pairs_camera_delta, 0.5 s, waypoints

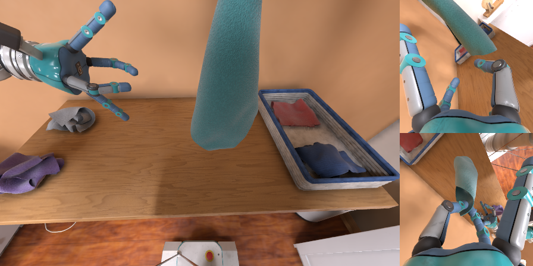R 41 -200 128, -6 66 75, -97 13 -19, 0, tips 0 -5 121, 98 0 106, 0 9 122, -97 0 107. L -133 -101 264, 96 10 25, 10 74 -67, 43, tips 0 28 123, 98 0 107, 0 -28 123, -99 0 106. Base. Head 0 48. Camera 354, 0 -67 -74

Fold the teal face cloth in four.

R: position x=-1 y=+1 z=-1 rotation rx=+0.8 ry=-5.9 rz=-7.2 grip=-1 thumb thumb_x=+0 thumb_y=+7 thumb_z=-4 index index_x=+1 index_y=+0 index_z=-1 middle middle_x=+0 middle_y=-11 middle_z=-6 ring ring_x=-1 ring_y=+0 ring_z=-1 | L: position x=+3 y=+2 z=+1 rotation rx=-0.1 ry=-0.5 rz=-0.6 grip=+1 thumb thumb_x=+0 thumb_y=+0 thumb_z=+0 index index_x=+0 index_y=+0 index_z=+0 middle middle_x=+0 middle_y=+0 middle_z=+0 ring ring_x=+0 ring_y=+0 ring_z=+0 | base forward=+0 left=+0 turn_left=+0.0 | head pan=+0.1 tilt=+0.0
